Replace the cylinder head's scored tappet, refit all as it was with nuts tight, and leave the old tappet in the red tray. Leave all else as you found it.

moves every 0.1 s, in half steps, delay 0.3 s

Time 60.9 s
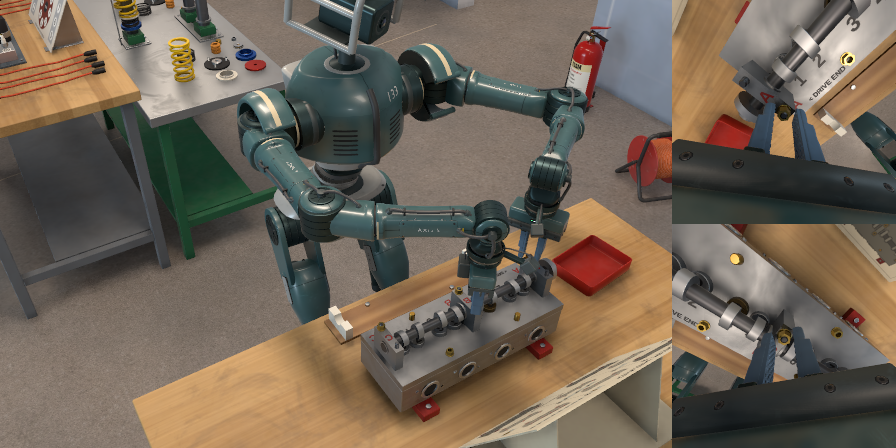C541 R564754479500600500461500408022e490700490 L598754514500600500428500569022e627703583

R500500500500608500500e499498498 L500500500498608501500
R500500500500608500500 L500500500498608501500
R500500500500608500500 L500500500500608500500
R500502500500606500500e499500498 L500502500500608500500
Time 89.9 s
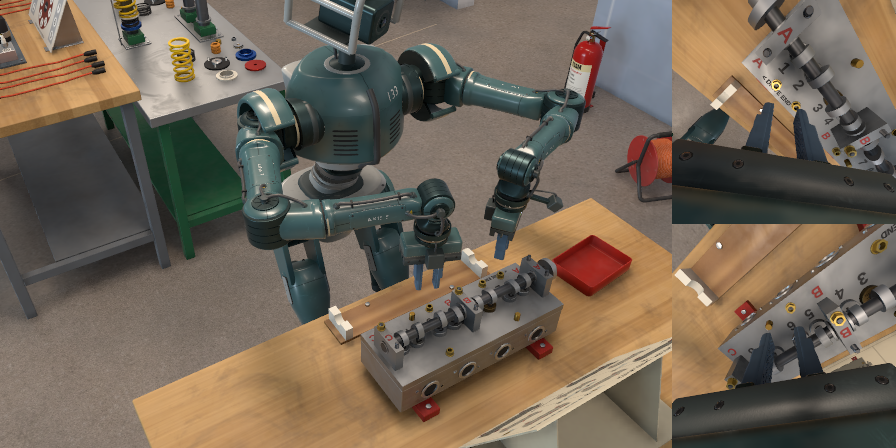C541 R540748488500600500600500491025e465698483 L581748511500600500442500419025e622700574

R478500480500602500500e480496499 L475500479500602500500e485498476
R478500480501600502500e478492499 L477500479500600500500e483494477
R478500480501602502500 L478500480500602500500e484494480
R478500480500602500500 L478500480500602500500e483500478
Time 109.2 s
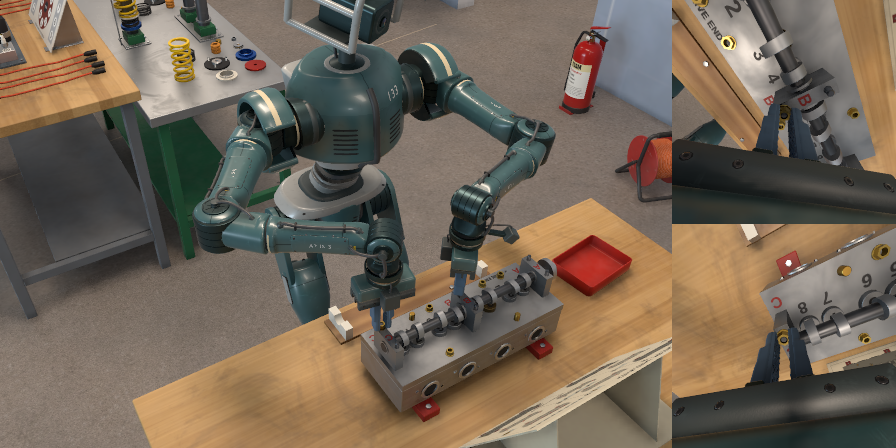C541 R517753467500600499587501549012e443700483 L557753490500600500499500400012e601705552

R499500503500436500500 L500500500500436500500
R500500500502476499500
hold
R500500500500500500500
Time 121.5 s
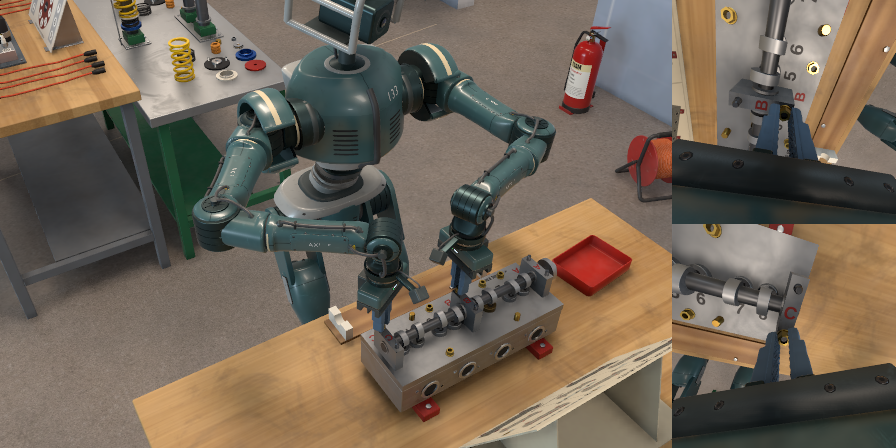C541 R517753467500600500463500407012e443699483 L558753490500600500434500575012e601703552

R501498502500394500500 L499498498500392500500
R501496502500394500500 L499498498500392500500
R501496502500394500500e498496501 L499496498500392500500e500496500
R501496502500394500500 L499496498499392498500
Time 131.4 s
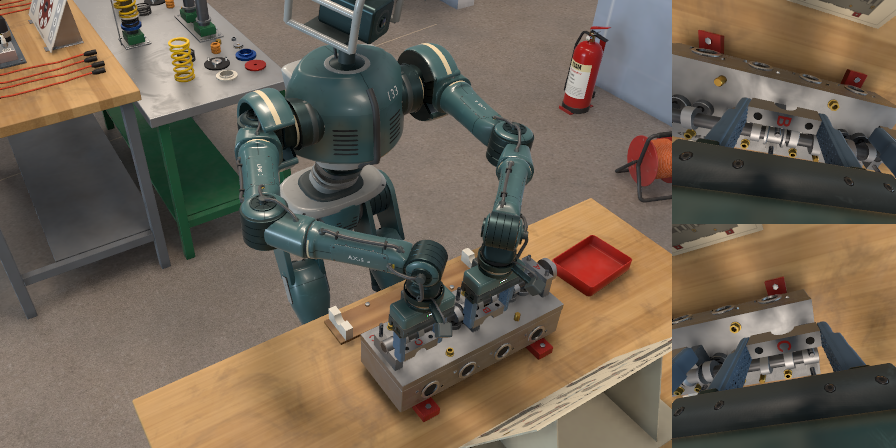C541 R533757453500600501413500451075e465701483 L568757472501600500413501451075e588705544

R500514500 L500512500
hold
R500502500500502500500
hold
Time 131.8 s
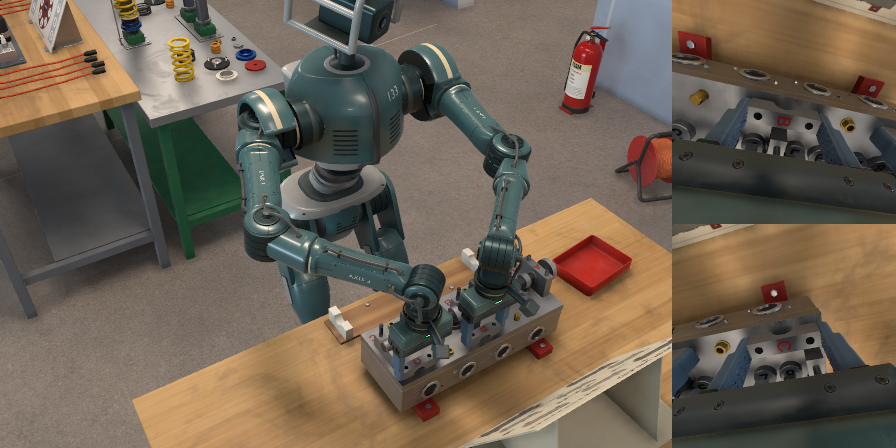C541 R533767453500600500413500451075e465706483 L568767472501600500413501451075e587709545

R500502500500500500500
R500502500500500500513e500492500 L500502500501500502513
hold
R500500500
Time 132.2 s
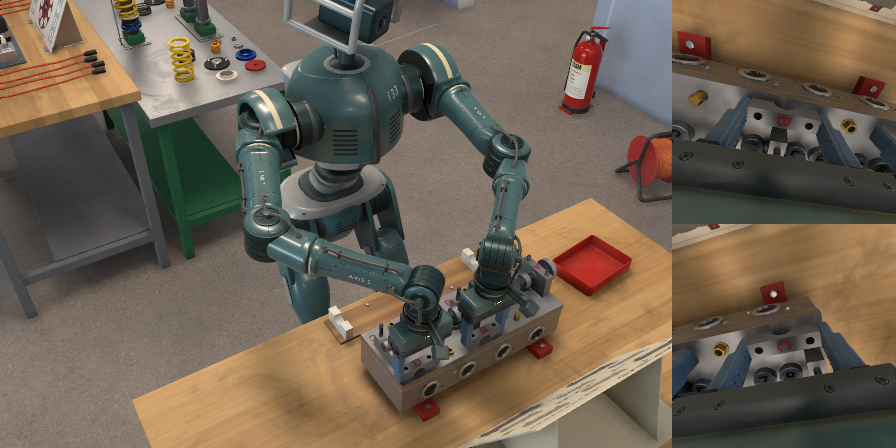C541 R533767452500600500413500451075e465706483 L568767472501600500413501451075e587709545

hold
hold
hold
hold
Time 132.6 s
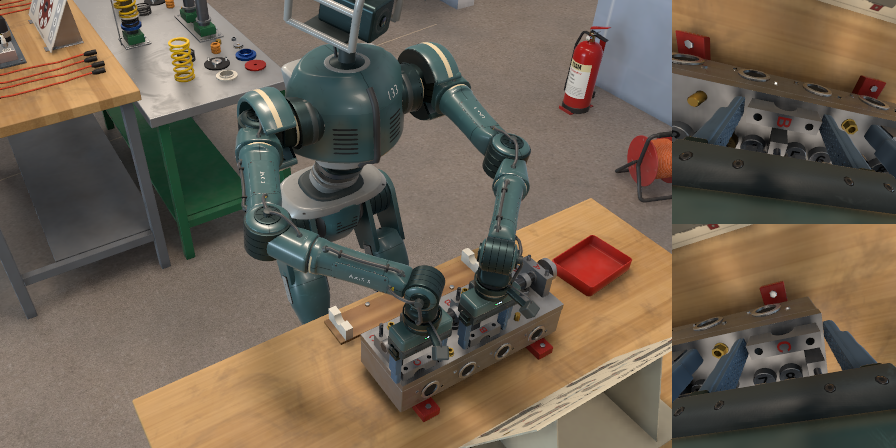C541 R533767453500600500413500451088e465705483 L568768472500600501413500451088e587709545

hold
R500484500 L500482500500502500500
R500466500500496500500 L500462500500510500503
R500444500500478500500 L501440502500540500500
R501430502500456500500 L501426502498570501500
R503432509500436500500 L508432510498580501500
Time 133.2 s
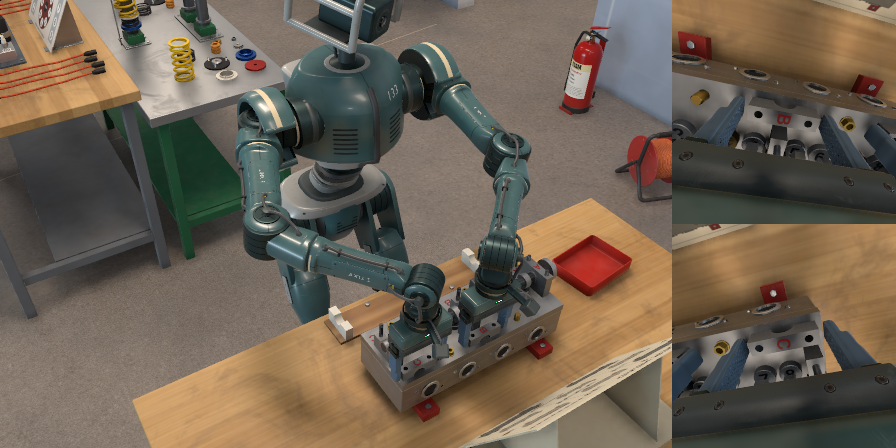C541 R533764452500600500413500450088e465703483 L568764472500600501411500454088e587707545

R507444519500424500460 L518448521500574500503
R513466534500414500460e503478501 L535468536500562500500e552480525
R517484547500408500460 L546488549500552500500
R521494556500404500465 L562498562500554500500
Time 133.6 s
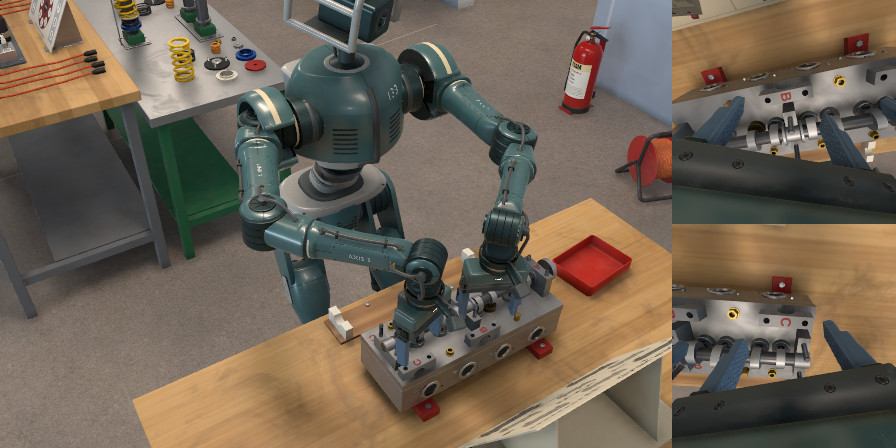C541 R534750454500600500443500418084e464697483 L570750474500600500400500506091e591701546

R522498558500406500500 L570500572500558500500
R520502554500414500500 L574500579500562500500
R517502547500428500500e509498501 L572500578502560499500e570500574
R512508532500448500500e509496501 L570500574502560499500e564496574
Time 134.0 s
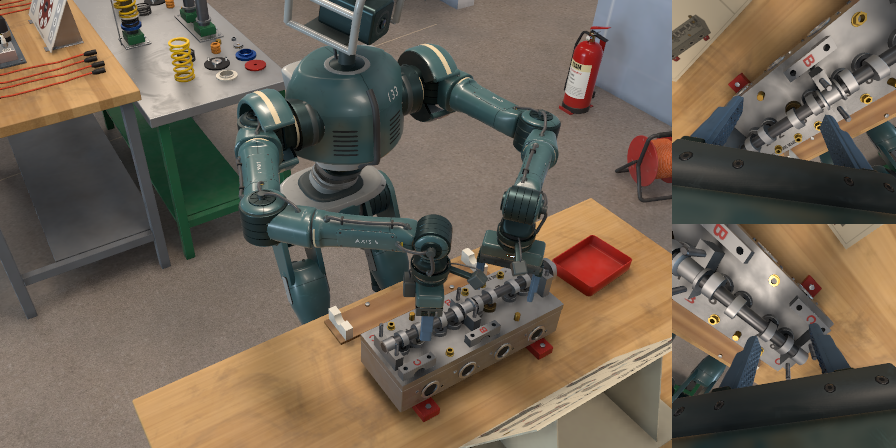C541 R538748466500600500510500400048e465696483 L582748487500600499411500547091e608701558

R506516517500472500500 L564500568500556500500
R503524508502488499500 L549500552502542499500
R501526502 L531500533502526499500
R497516499500500500500 L516500515503514501500
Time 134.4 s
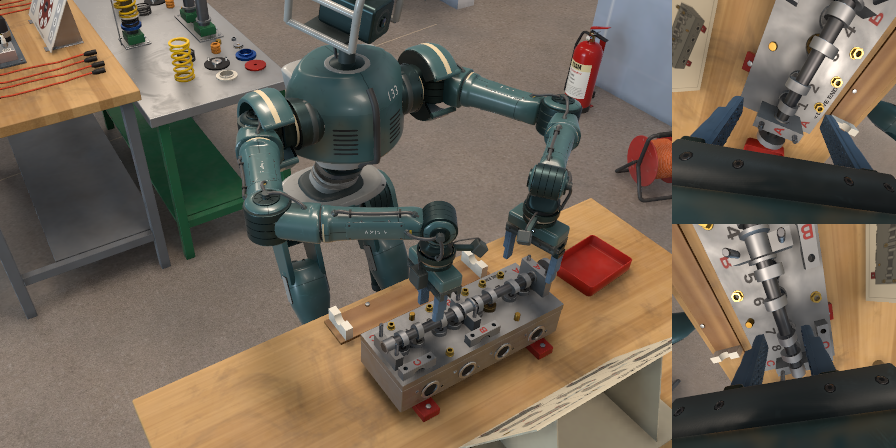C541 R541749473500600500548500412040e466696483 L597748503500600499440501580091e622701574

hold
R500500500 L500500500500500500500
hold
hold
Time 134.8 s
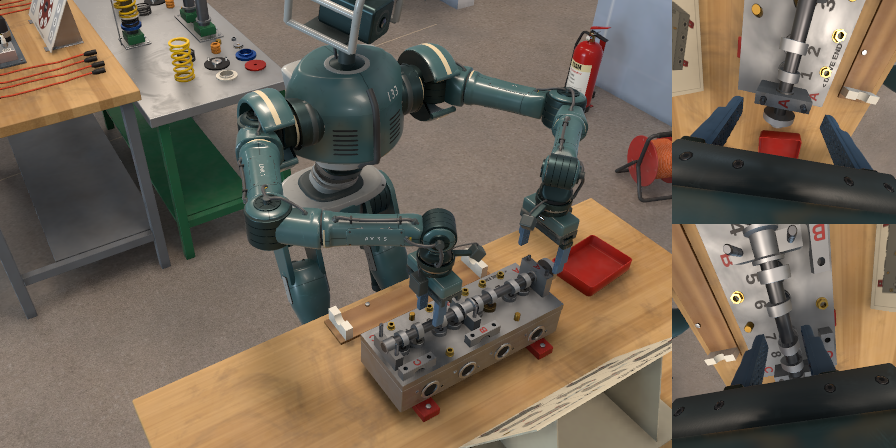C541 R541753473500600500549500413040e466698483 L602748508500600501451499587091e625701579

L500514500
L500528500
L500540500
L500546500
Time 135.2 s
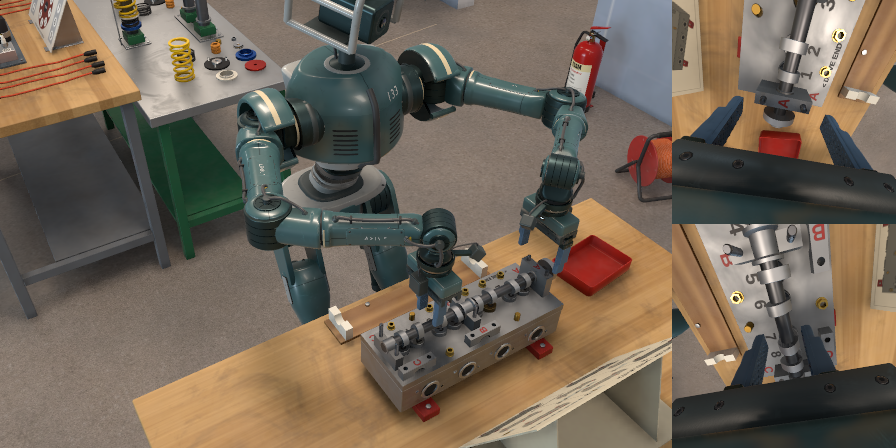C541 R541753473500600500549500413040e466698483 L602749508500600500451500587091e625702579

L500538500
L500526500
L500512500
hold
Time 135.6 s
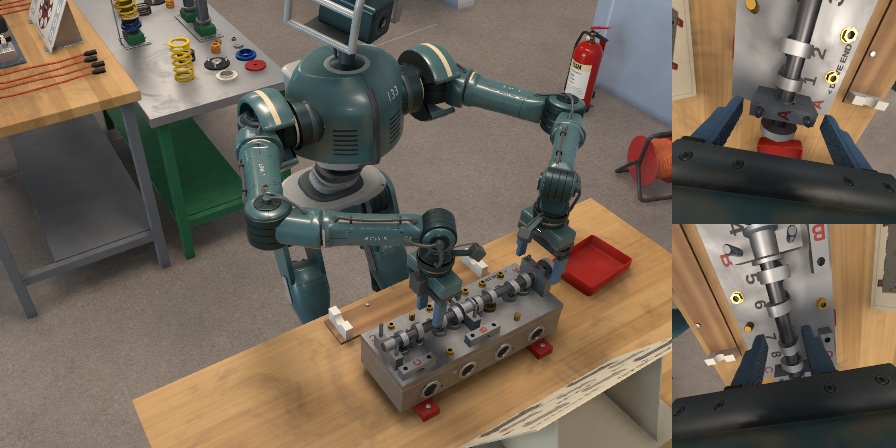C541 R541753473500600500549500413040e466698483 L602758508500600500451500587091e625706579

L502500499
L500500500500500500460
L500500500500500500460
L500500500500500500460
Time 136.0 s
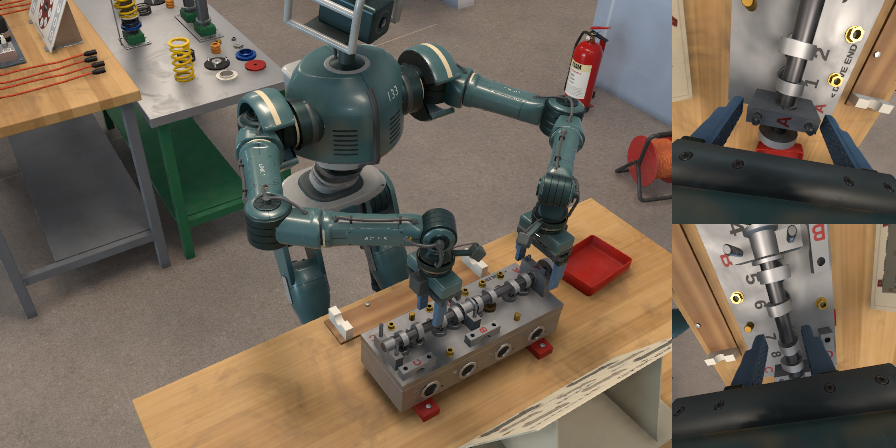C541 R541753473500600500549500413040e466698483 L602759508500600500451500587091e625707579

L500500500500500500460
L500500500500500500490
L500500500500500500490
L500500500500500500490
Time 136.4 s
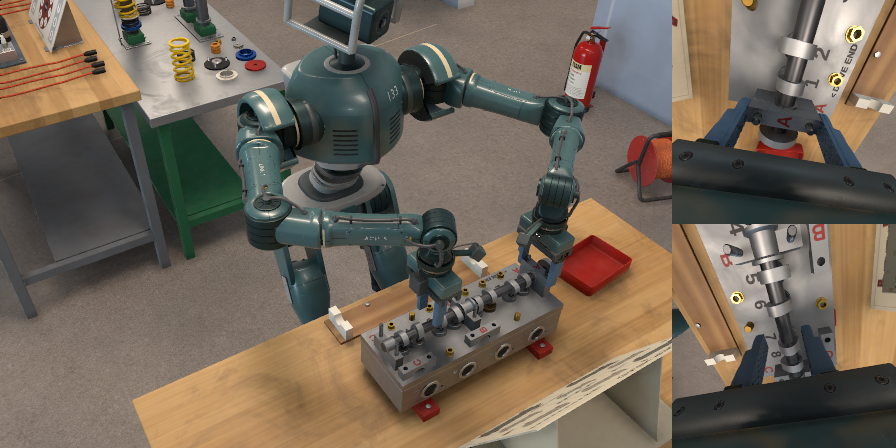C541 R541753473500600500549500413040e466698483 L602759508500600500451500587075e625707579

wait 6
L500482500
L500464500
L500444500500498500500
L500436500500494500500e500466496
L499446496500484500500
L499466492500470500500
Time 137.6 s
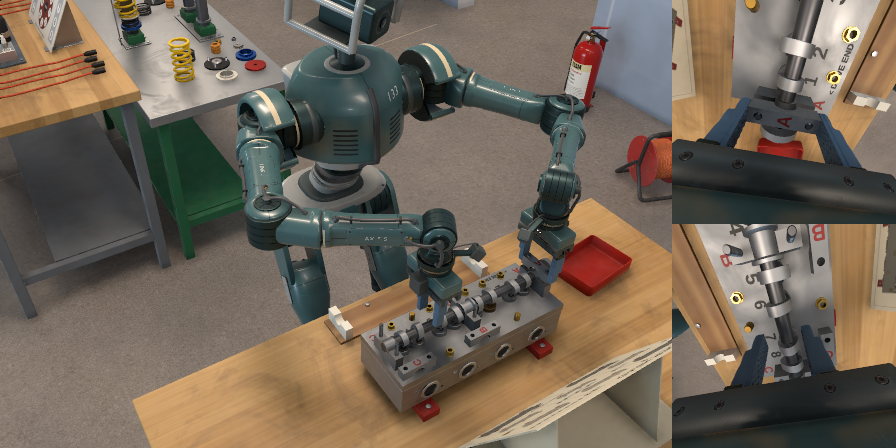C541 R541753473500600500549500413040e466698483 L602754508500600500451500587075e625704579

L500482483500448500500
L502492476500428500500
L503498467500410500500
L503500463500402500500e481494471
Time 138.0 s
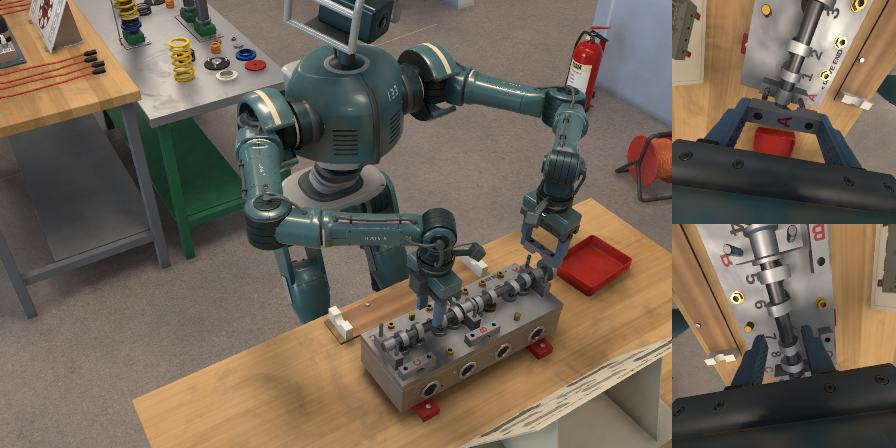C541 R541753473500600500549500413040e466698483 L602744506500600500436500577075e624699577

L502502461500398500500e480492469
L501502463500398500500
L502516465500402500500
L502536471500416500500
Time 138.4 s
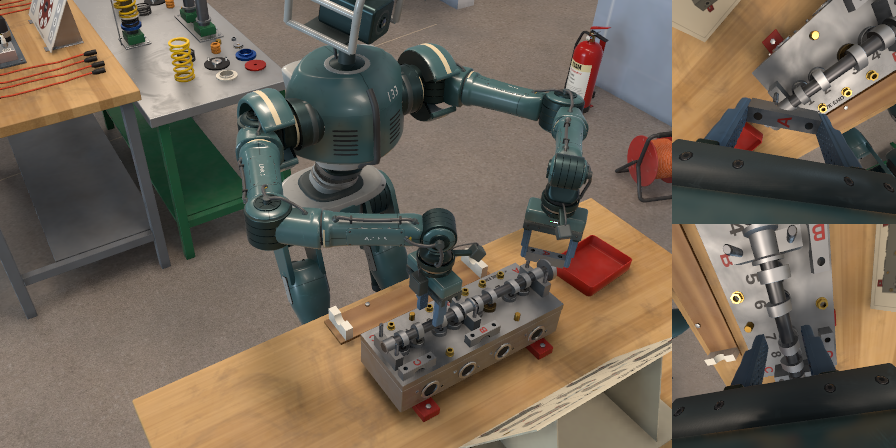C541 R541753473500600500549500413040e466699483 L602744499500600500402500521075e620699571

L501554480500446500500
L501572491500478500500
L502580499e501530502
L500572500
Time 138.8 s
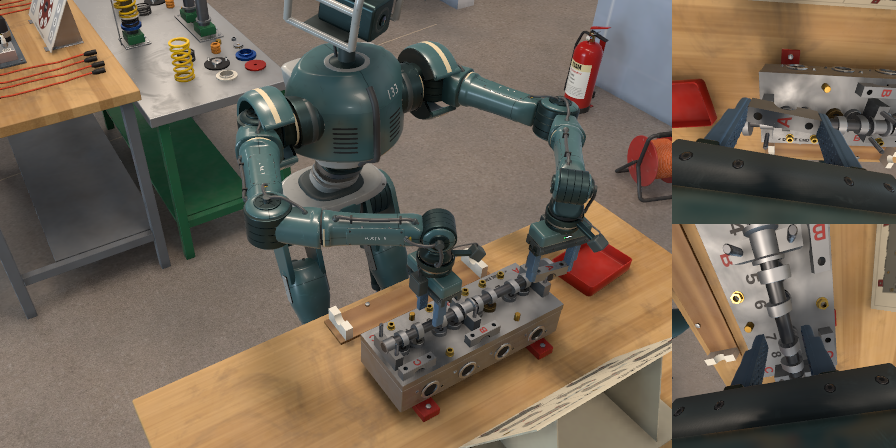C541 R541753473500600500549500413040e466698483 L603749492500600500411500455075e616702566

R500500500 L500552500
L500530500
L500514500
L500504500500498500500
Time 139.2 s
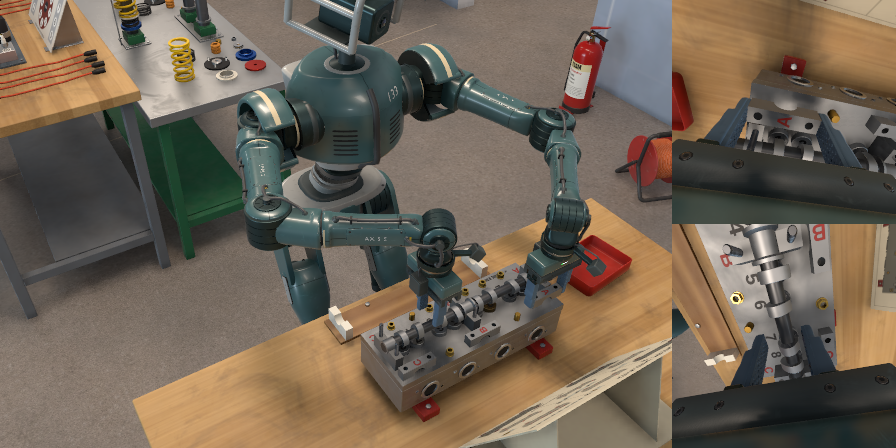C541 R541753473500600500549500413040e466698483 L603765492500600501413500451075e616708566

hold
L500502500500500500500
L501502502500500500513
hold
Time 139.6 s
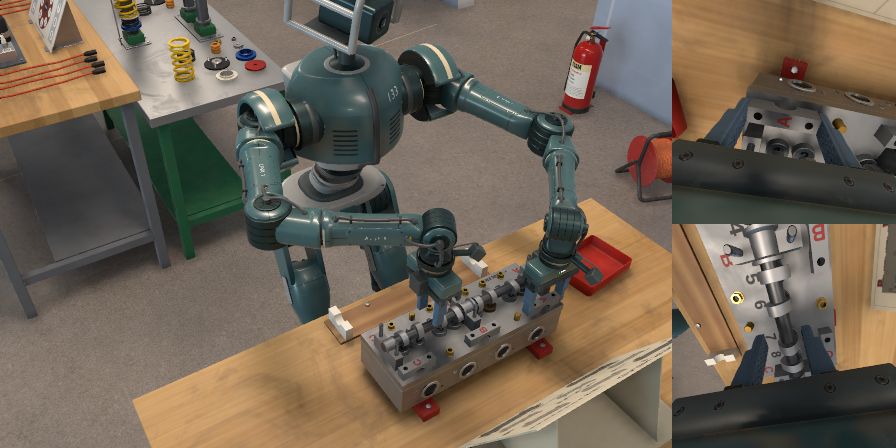C541 R541753473500600500549500413040e466698483 L603767492500600500413500451075e616709566

L500500500
hold
hold
hold
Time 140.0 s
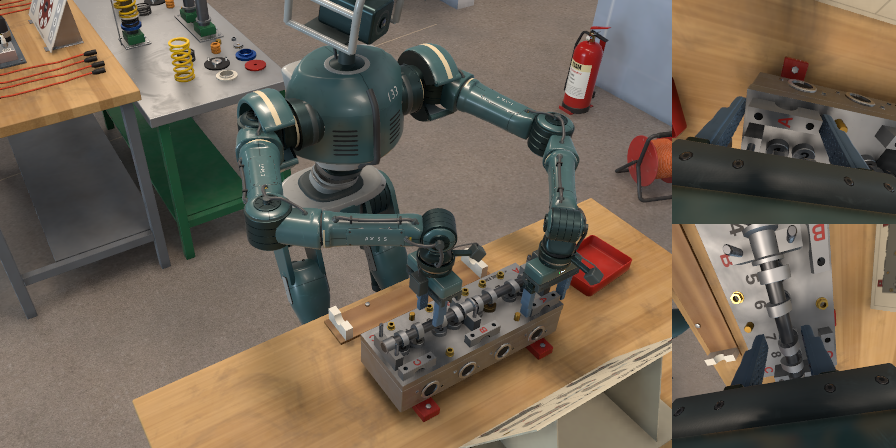C541 R541753473500600500549500413040e466699483 L603768492500600500413500451088e616709566

L500484500
L500466500500504500500
L500444500500522500500
L498430501500544500500
L492432501500564500500
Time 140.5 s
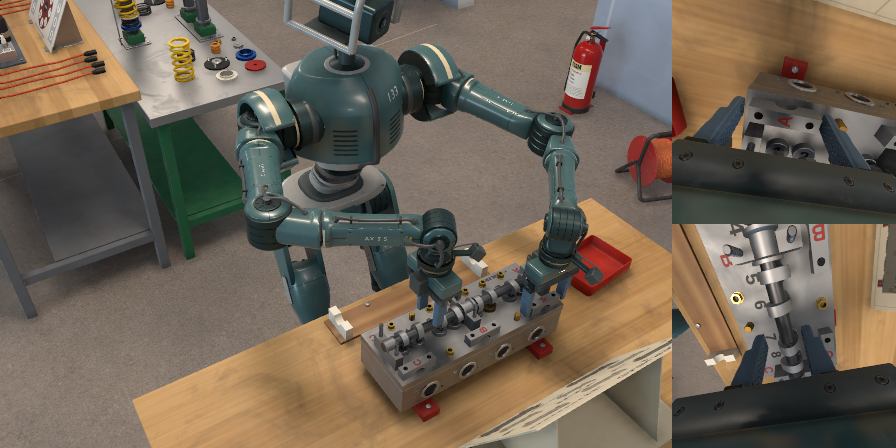C541 R541753473500600500549500413040e466698483 L603765492500600500413500451088e616708566

L482444503500578500460
L464466507500586500460e499480496
L450484510500590500460e497488497
L440494511500596500466e497496497
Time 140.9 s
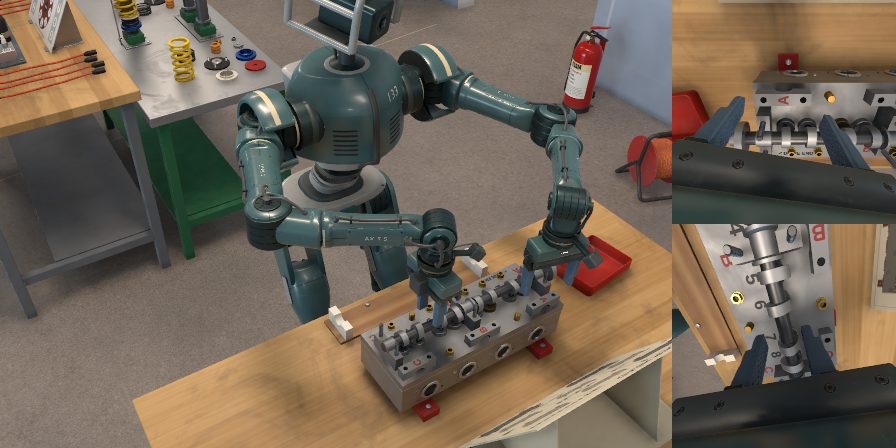C541 R541753473500600500549500413040e466698483 L602752492500600500401500486087e616702565

L438500510500594500500e493498492
L441500509500586500500
L452502509500572500500
L468508506500550500500
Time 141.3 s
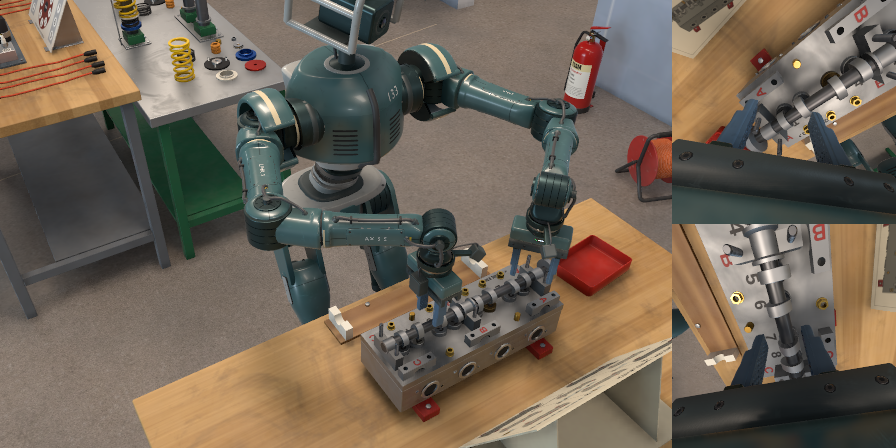C541 R541753473500600500549500413040e466698483 L590748494500600500415500553051e615700565

L482516503500530500500
L492522501501512502500
L498524501
L500516500500500500500
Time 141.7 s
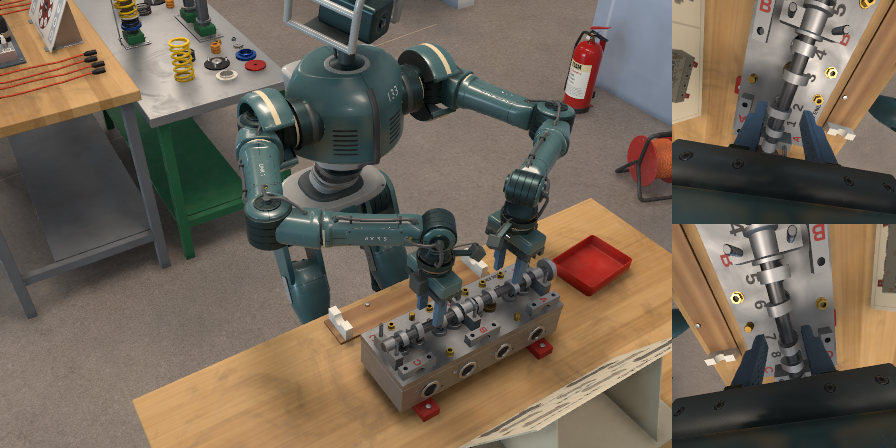C541 R541753473500600500549500413040e466698483 L581749496501600500448500586040e614701563

L502506499
hold
L500500500
R500502500 L500502500
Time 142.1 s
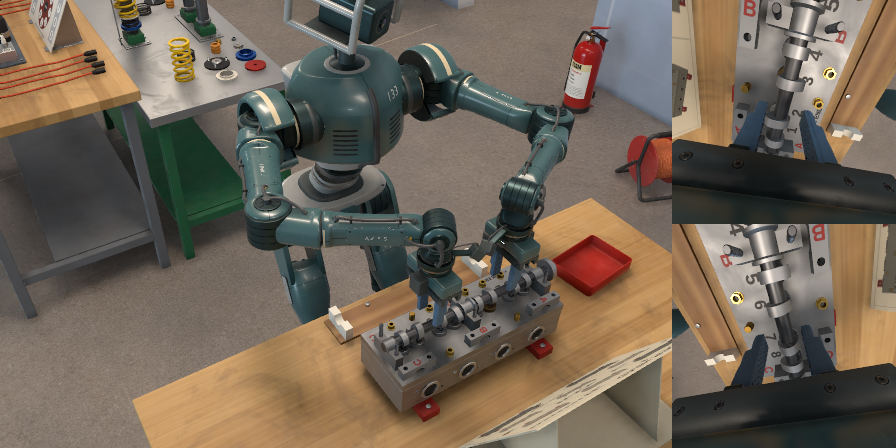C541 R541753473500600500549500413040e466698483 L581753496500600500451500587040e614703563

R500512500 L500512500
R500526500 L500524500
R500538500 L500538500
R502542499 L500544500
R502536499 L501536502
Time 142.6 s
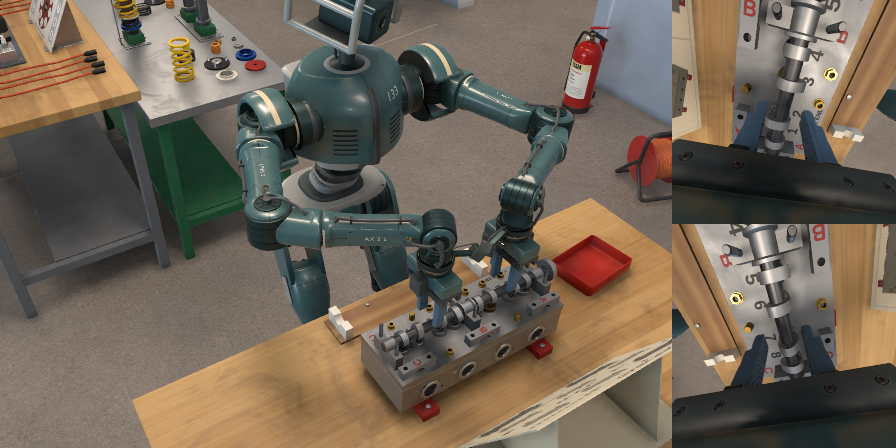C541 R541755473500600500549500413040e466700483 L581755496500600500451500587040e614705563

R500524500 L500524500
R498512501 L500512500
R500504500 L500504500
hold
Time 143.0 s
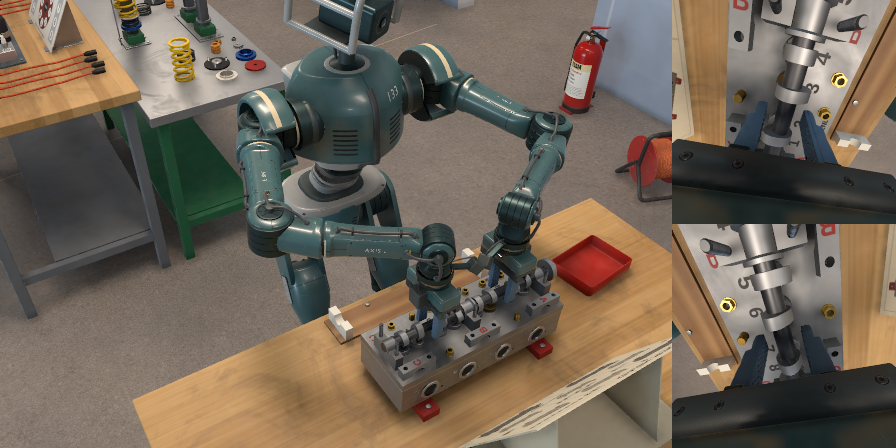C541 R541763473500600500549500413040e467704483 L581763496500600500451500587040e614708564

R500500500500500500460 L500500500500500500460
hold
hold
hold
hold
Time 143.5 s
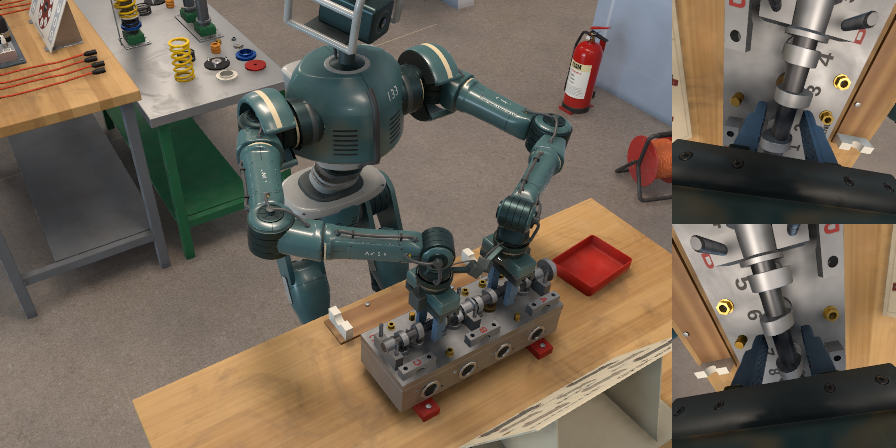C541 R541764473500600500549500413040e466704483 L581764496500600500451500587034e614709564

hold
hold
hold
hold
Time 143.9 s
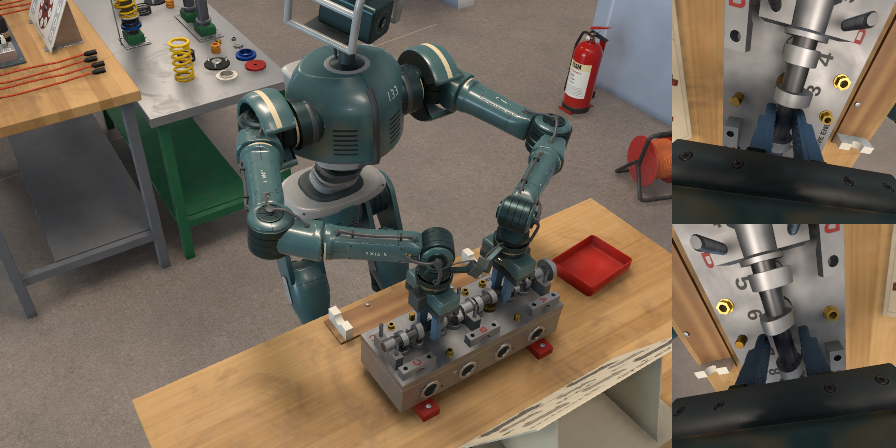C541 R541764473500600500549500413025e466704483 L581764496500600500451500587020e614709564

hold
R500486500 L500486500
R500468500 L500468500e502478499
R500438500 L500438500e501464497
R500420504e497478499 L499420503e501458497
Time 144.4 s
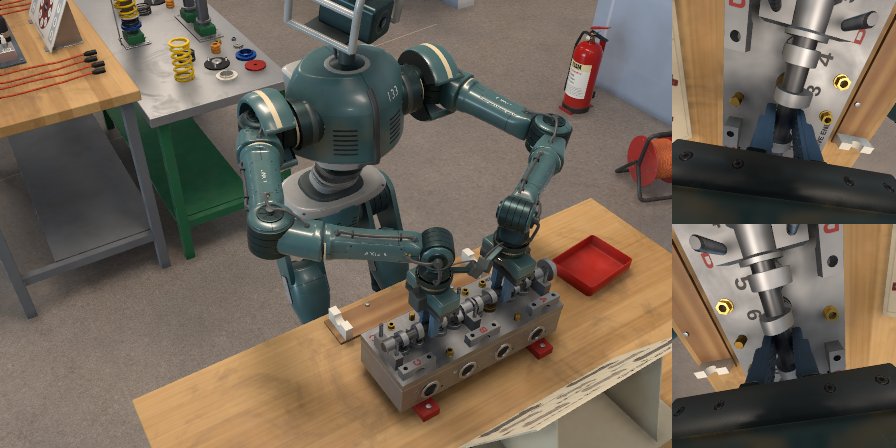C541 R541764473500600500549500413020e466704483 L581764496500600501451499587020e614709564

R496420508e498460501 L496416508
R492436514e494462500 L492432514
R484456527e485476499 L484454527
R474476544e476486498 L476474543
